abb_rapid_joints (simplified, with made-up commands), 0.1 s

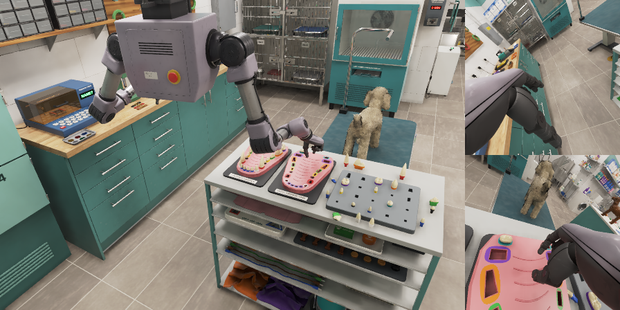R joints -3 15 79 -13 -47 51, 447 -443 78, 4 1 -100, 77 -63 2, 20, tips 15 22 124, 23 71 126, 5 43 74, -11 40 66, -27 38 59. L joints -6 35 124 26 -76 19, 444 380 297, 0 0 -100, -100 0 0, 96, tips 15 12 123, 26 -105 124, 5 -106 125, -16 -106 122, -40 -102 103. Torso joints 702. Base. Camera -958 -610 922, 79 33 -52, 36 -93 -5
T_ROB_R: MoveAbsJ [-2.9,15.0,79.0,-13.2,-47.0,51.0], v10, fine, tool0;
T_ROB_R: g_MoveTo 19.8;
T_ROB_R: Set_thumb [15.0,22.2,124.1];
T_ROB_R: Set_index [22.6,70.8,125.7];
T_ROB_R: Set_middle [5.0,43.1,74.1];
T_ROB_R: Set_ring [-11.3,40.1,65.8];
T_ROB_R: Set_little [-27.1,37.9,59.4];
T_ROB_L: MoveAbsJ [-6.4,35.1,123.8,25.6,-76.1,19.3], v10, fine, tool0;
T_ROB_L: g_MoveTo 96.0;
T_ROB_L: Set_thumb [15.0,12.0,123.1];
T_ROB_L: Set_index [25.9,-105.4,124.4];
T_ROB_L: Set_middle [5.0,-106.2,125.3];
T_ROB_L: Set_ring [-16.1,-106.3,121.7];
T_ROB_L: Set_little [-39.7,-102.0,103.2];
Set_torso [702.4];
Set_base [0.0,0.0,0.0];

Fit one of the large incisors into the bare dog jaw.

T_ROB_R: MoveAbsJ [-9.8,19.4,83.3,-14.3,-50.3,63.7], v400, fine, tool0;
T_ROB_R: g_MoveTo 19.9;
T_ROB_R: Set_thumb [14.6,21.7,124.9];
T_ROB_R: Set_index [22.9,70.3,125.7];
T_ROB_R: Set_middle [5.0,43.2,74.6];
T_ROB_R: Set_ring [-11.5,40.2,65.1];
T_ROB_R: Set_little [-27.3,37.8,58.8];
T_ROB_L: MoveAbsJ [-6.4,35.0,123.8,25.4,-76.1,19.2], v10, fine, tool0;
